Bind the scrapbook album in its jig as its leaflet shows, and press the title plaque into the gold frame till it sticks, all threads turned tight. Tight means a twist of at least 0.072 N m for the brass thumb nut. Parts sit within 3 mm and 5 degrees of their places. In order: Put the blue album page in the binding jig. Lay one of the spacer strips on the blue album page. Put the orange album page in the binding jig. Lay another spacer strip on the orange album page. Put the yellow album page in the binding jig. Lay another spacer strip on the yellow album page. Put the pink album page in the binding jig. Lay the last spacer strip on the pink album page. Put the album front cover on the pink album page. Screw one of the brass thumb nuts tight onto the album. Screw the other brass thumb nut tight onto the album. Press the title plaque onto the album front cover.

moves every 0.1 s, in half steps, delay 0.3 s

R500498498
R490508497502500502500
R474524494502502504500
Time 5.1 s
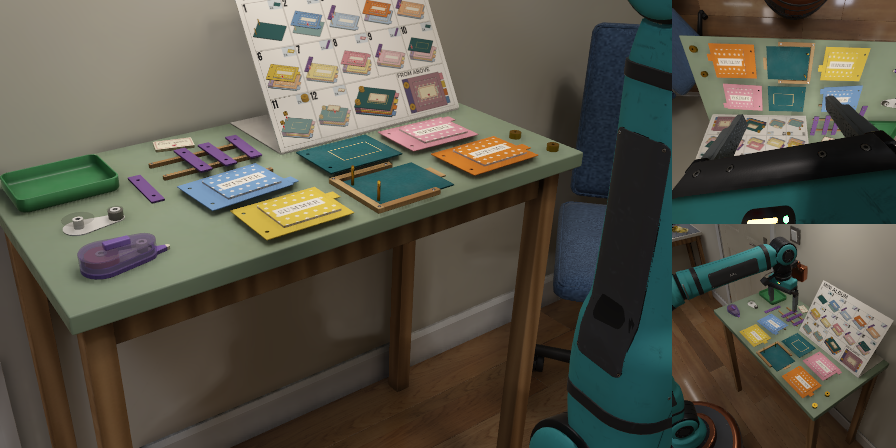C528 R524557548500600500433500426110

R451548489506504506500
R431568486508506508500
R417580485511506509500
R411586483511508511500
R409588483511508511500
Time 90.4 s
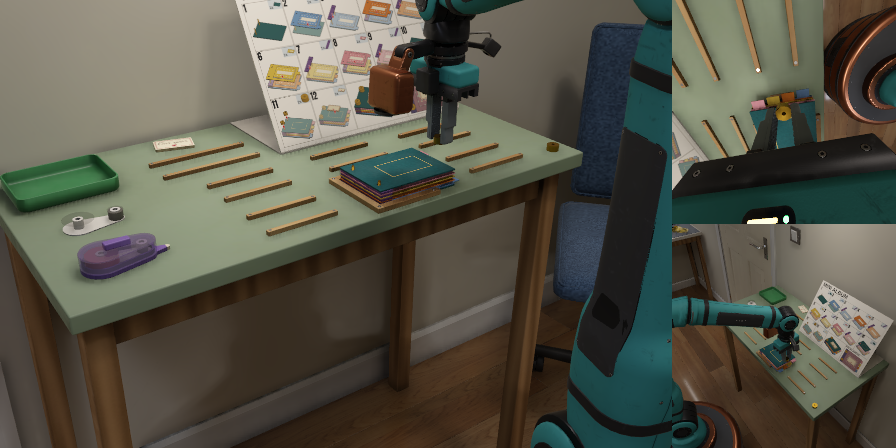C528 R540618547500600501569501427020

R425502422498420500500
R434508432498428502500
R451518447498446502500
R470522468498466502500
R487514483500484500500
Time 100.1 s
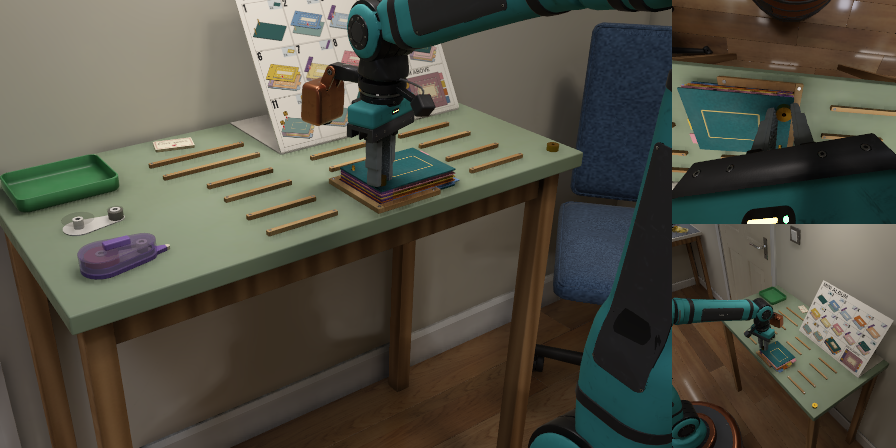C528 R517625524500600500424500435020

R502498500500628500500
R500498500500628500500
R500498500500628500500
R500498500500628500500
R502498498500628500500
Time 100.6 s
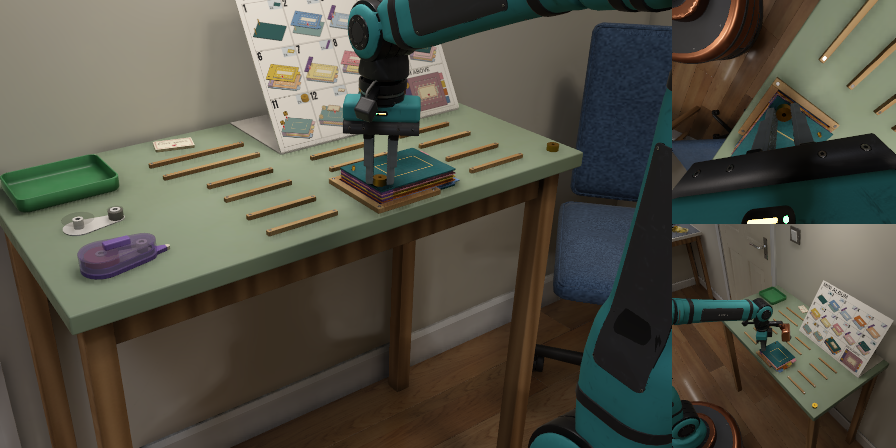C528 R517625524499600500405500530020

R502498498500630500500
R502498498500630500500
R500498500500628500500
R500498500498628500500
R500498500498628500500
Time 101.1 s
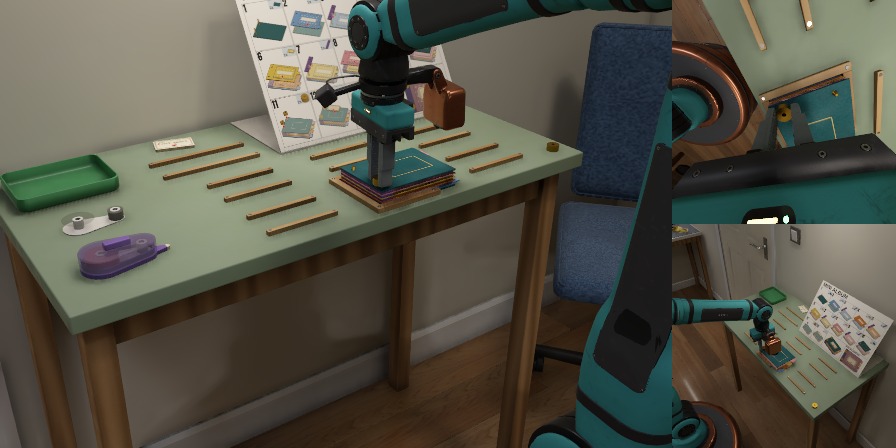C528 R517625524500600500476499597020

R502500498500626500500
R502500498500592500500
R502498498500548500500
hold
hold
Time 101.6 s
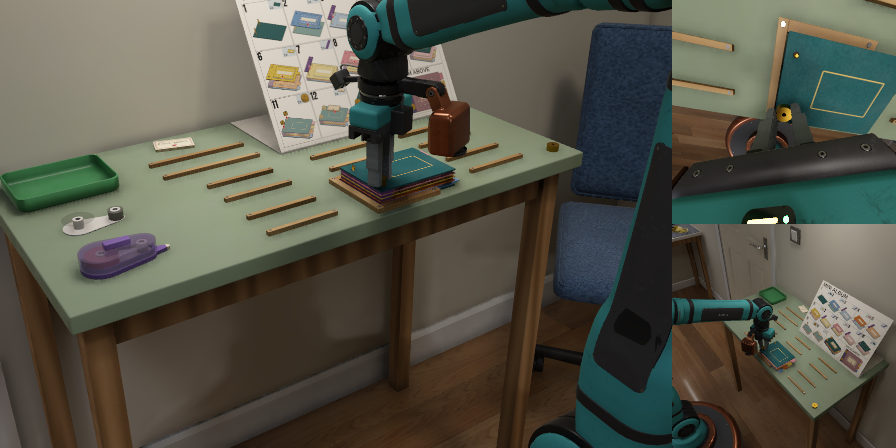C528 R517625524500600501565500576020

hold
R502498498500456500510
R502498498500410500509
R500498500500378500500
R500498500500372500500
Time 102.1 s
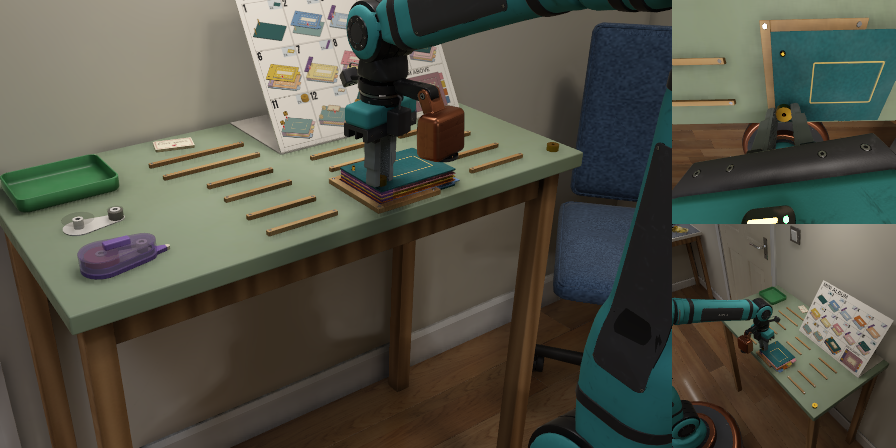C528 R517625524500600500565500576030

R500498498500372500500
R502498498500372500500
R502498498500370500500
R500498498502370500500
R500498498502372500500
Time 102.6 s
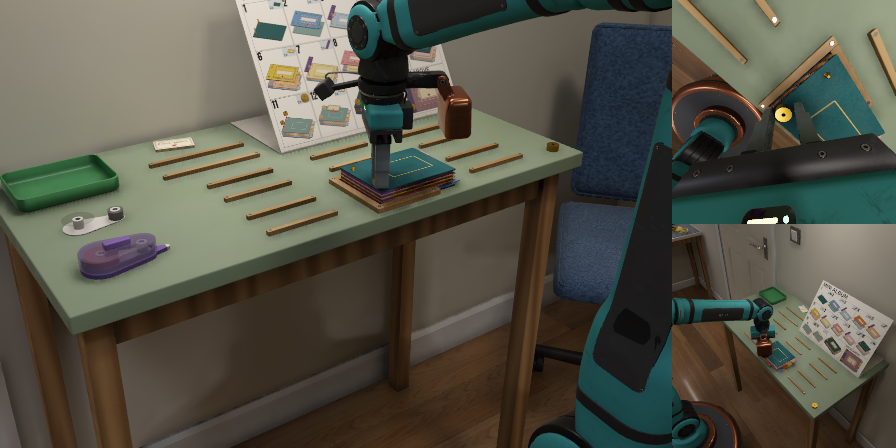C528 R517625524500600500473500596029

R500498498502372500500
R502498498500372500500
R502498498500372500500
R502496500500372502500
R502496500500372502500
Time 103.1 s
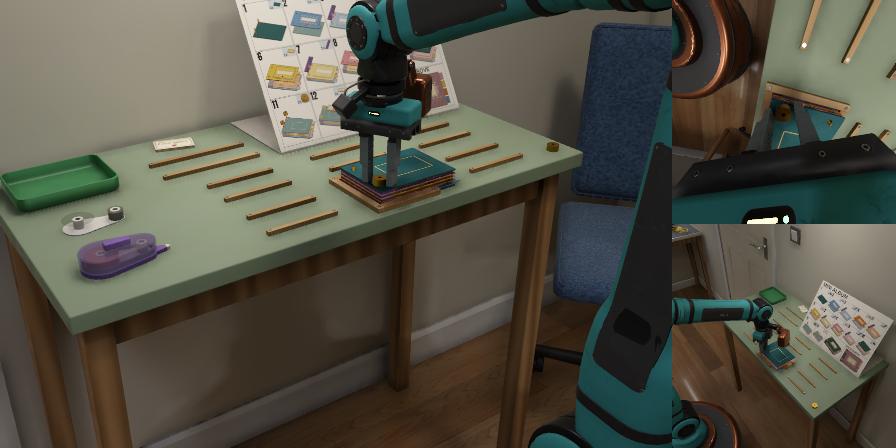C528 R517625524500600500404500527029

R502498500500372502500
R500498498500372500500
R500498498500370500500
R500498498500370500500
R502498498500372500500
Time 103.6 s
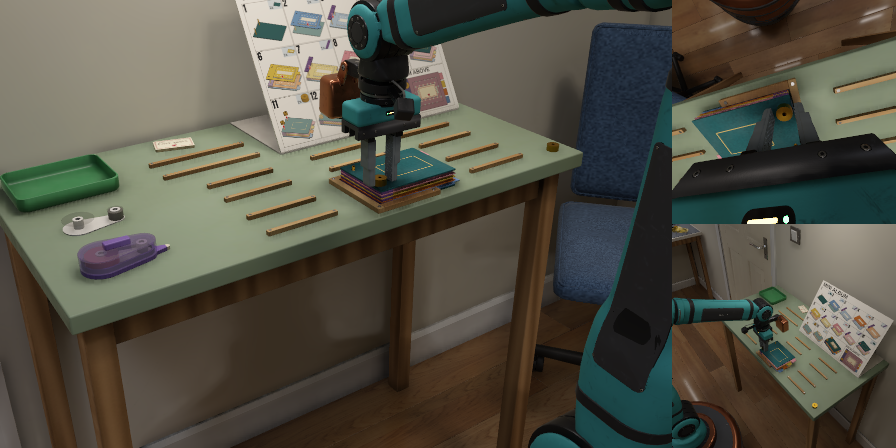C528 R517625524500600500426500433029

R502498498500372500500
R502498498500372500500
R500498500500372500500
R500498500500372500500
R500498500500372500500
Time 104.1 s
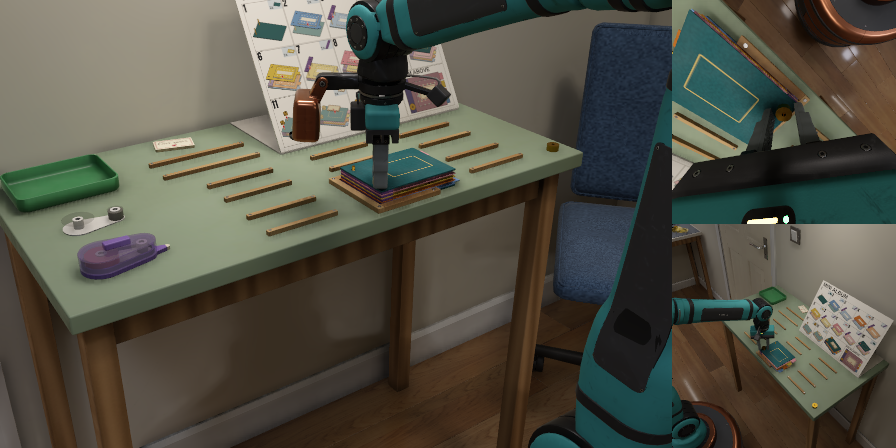C528 R517625524500600500519500402029

R502498498500372500500
R502498498500372500500
R502498498500372500500
R500498500500372498500
R500498498500392498500
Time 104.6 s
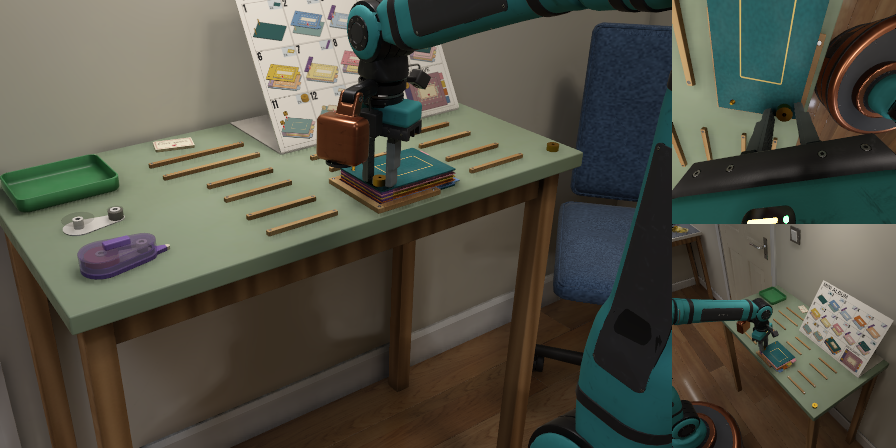C528 R517625524500600501593501464029

R500498498500434498500
R502498498500494500485
R502498500500558500500
R502498500500602500500
R500498498500622500500
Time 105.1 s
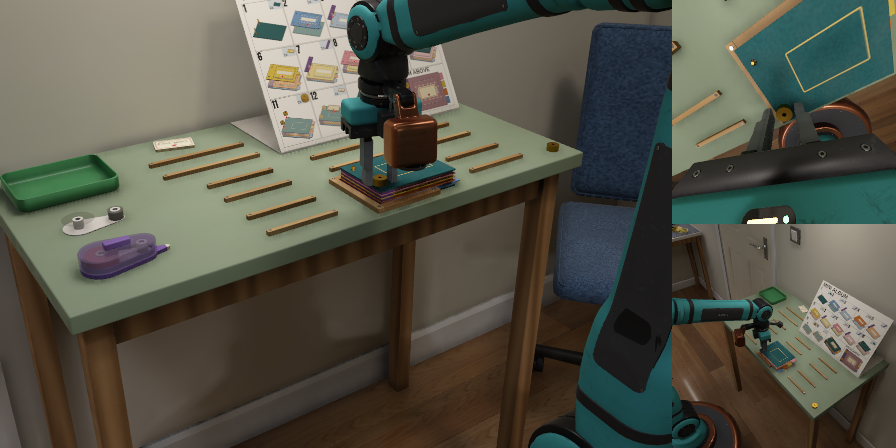C528 R517625524500600500596500529028

R500498498500628500500
R500498498500630502492
R502498498500630502500
R502498498500628502500
R502498500500628500500
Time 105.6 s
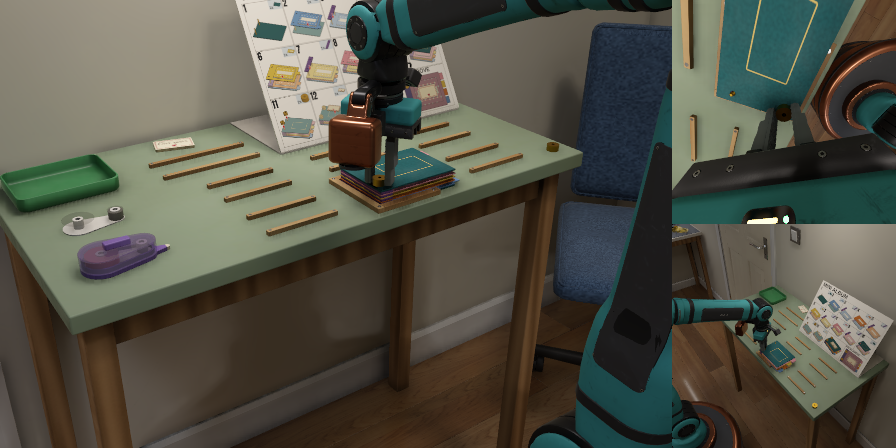C528 R517625524500600500582500443021

R502498500500628500500
R502498498500628500500
R500498498502628500500
R500498498502628500500
R500498498502628500500
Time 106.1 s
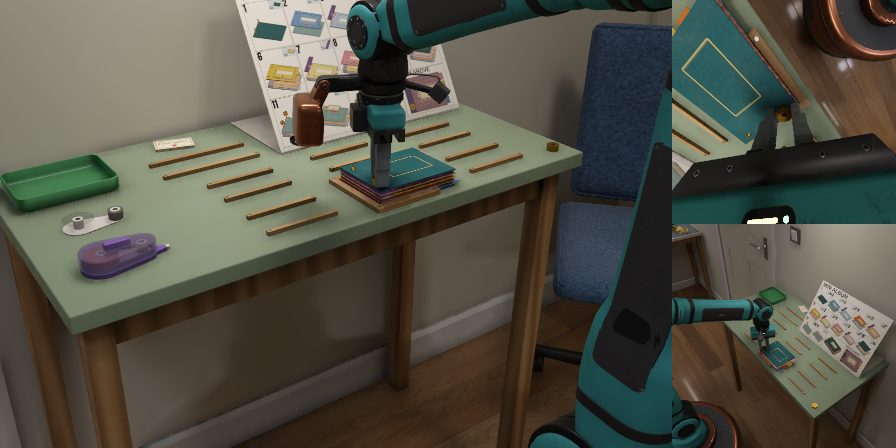C528 R517625524500600499495499400021

R502498498500628500500
R502498498500628500500
R502498498500628500500
R500498500500628500500
R500498500500630500500
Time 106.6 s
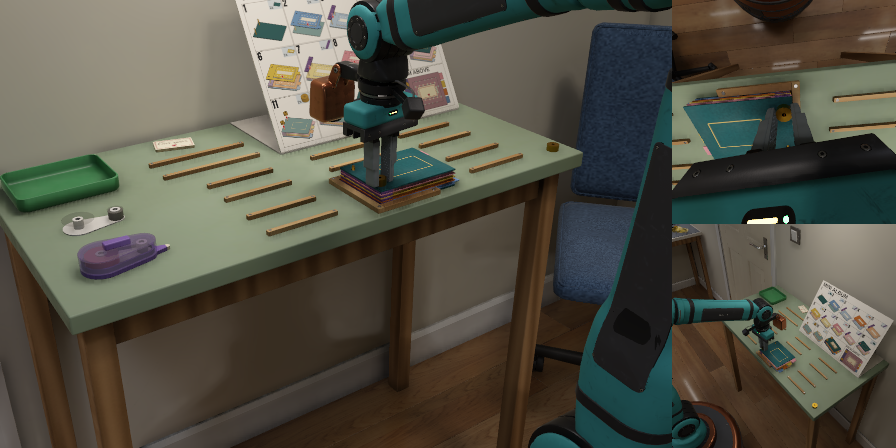C528 R517625524500600500413500451021

R500498500500630500500
R502498498500628500500
R502498498500628500500
R502498498500628498500
R500498498500628498500
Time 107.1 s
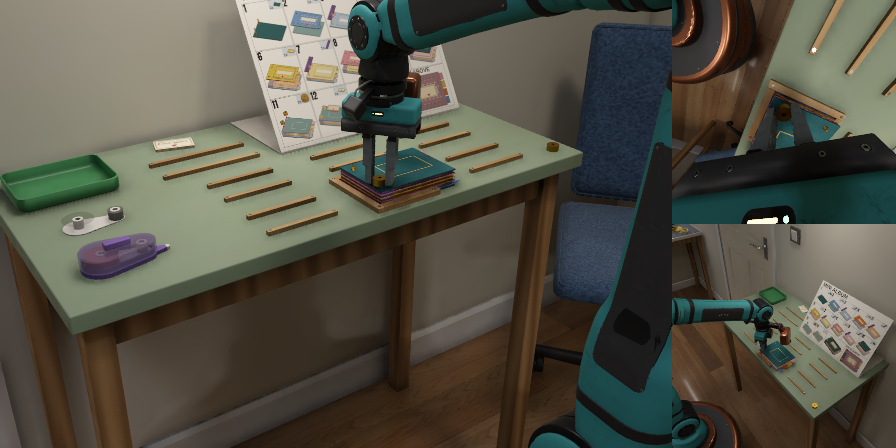C528 R517625524499600500413499549020

R500498498500628500500
R500498498500628500500
R500498500500628500500
R500498500498628500500
R502498500500626502500
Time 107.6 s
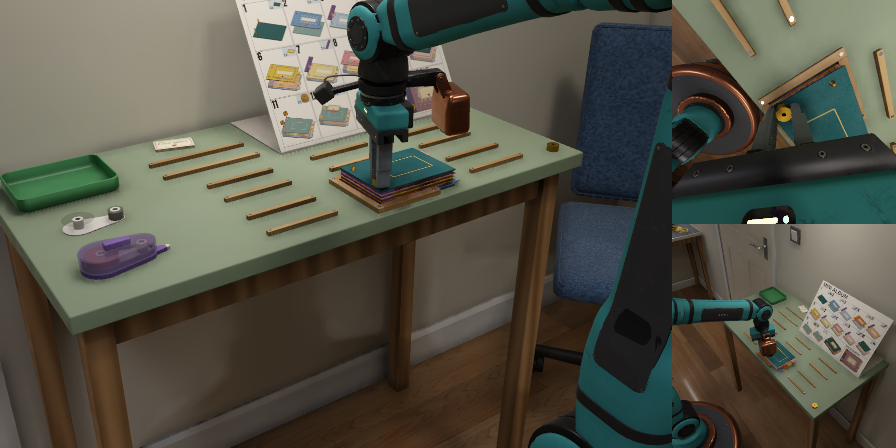C528 R517625524500600501495499600020

R502498498500592502500
R502498498500548500500
hold
hold
hold
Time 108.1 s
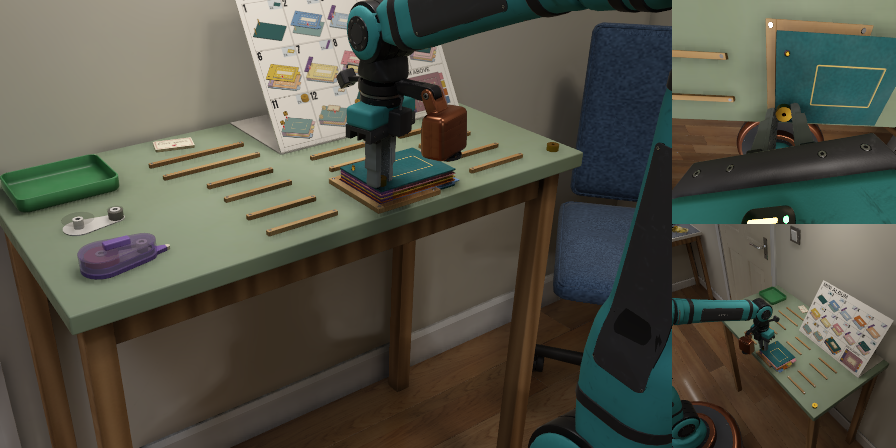C528 R517625524500600501569500573020

R500498498500456500510
R500498500500410500509
R500498500500378500500
R502498498500372500500
R502498498500372500500
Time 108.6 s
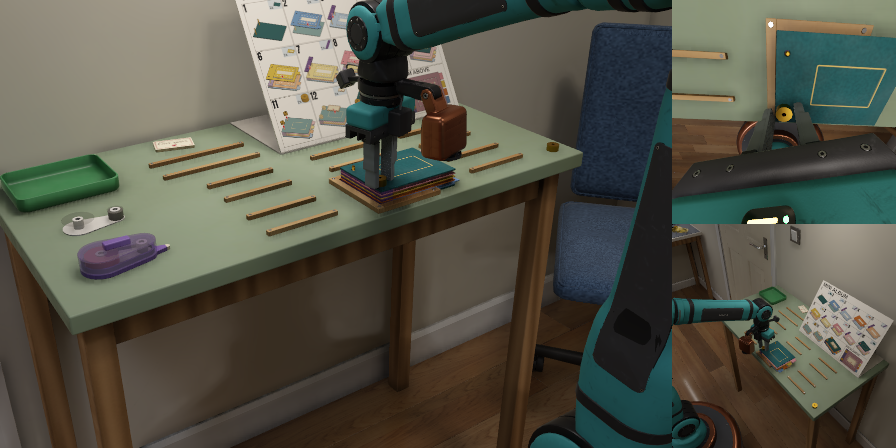C528 R517625524500600500551500586030

R502498498500372500500
R500498498500372500500
R500498498502372500500
R500496498502372500500
R502496498502372500500
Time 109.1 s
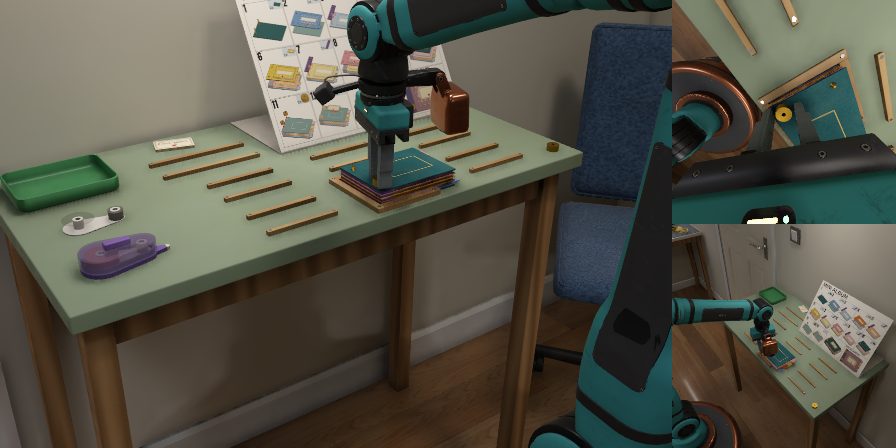C528 R517625524500600500454500589029

R502498498500372500500
R502498498500372500500
R502498500500372500500
R502498500500372502500
R502498498500372502500
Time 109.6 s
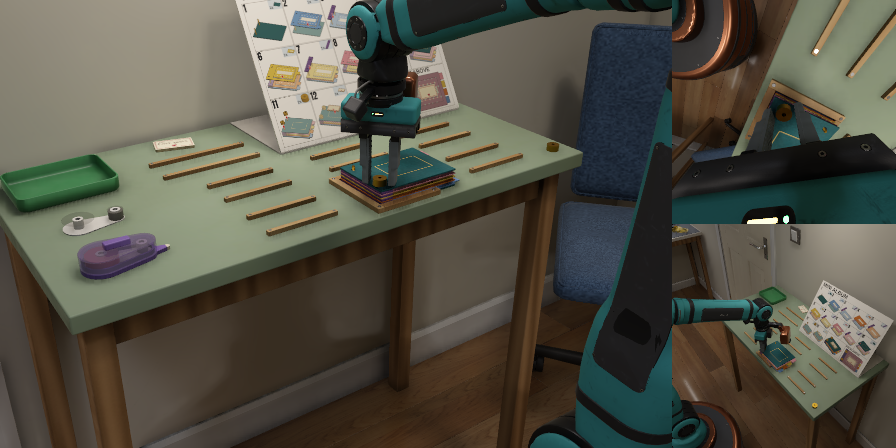C528 R517625524500600500400500507029

R500498498500372500500
R500498498500370500500
R500498500500370500500
R502498500500372500500
R502498498500372500500
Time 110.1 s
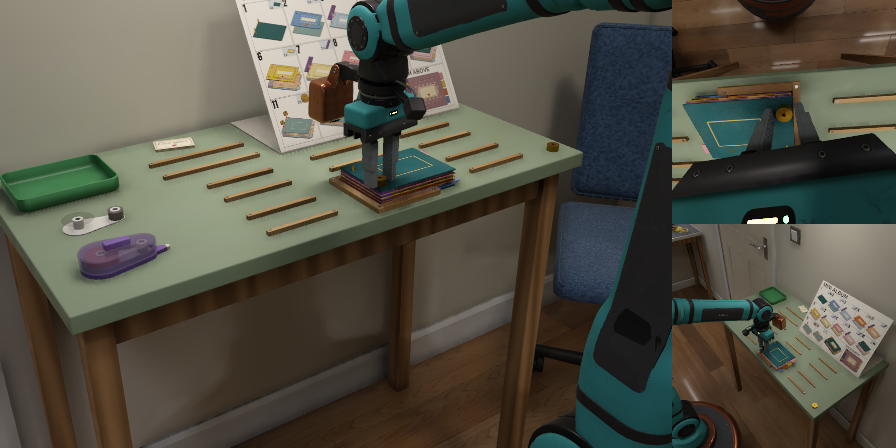C528 R517625524500600500441500419029

R502498498500372500500
R500498498500372500500
R500498500498372500500
R500498500498372500500
R502498500500372500500
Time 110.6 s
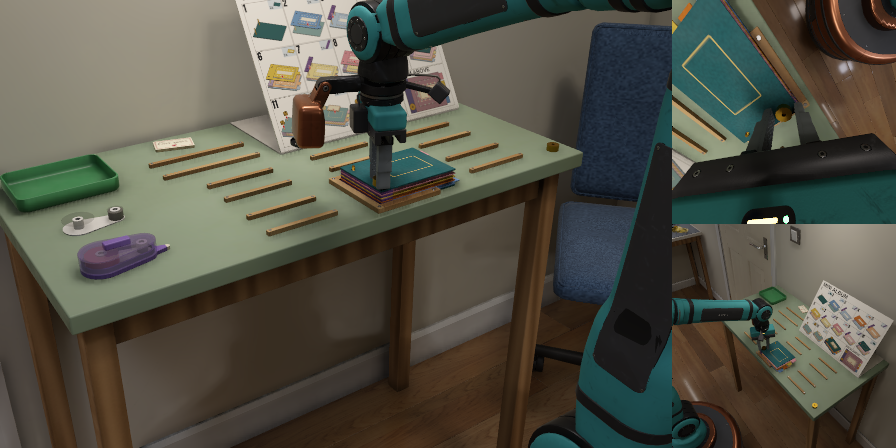C528 R517625524500600501538501408029

R502498498500372500500
R502498498500372500500
R500498498500372500500
R500498498500392500500
R500498498500434498500
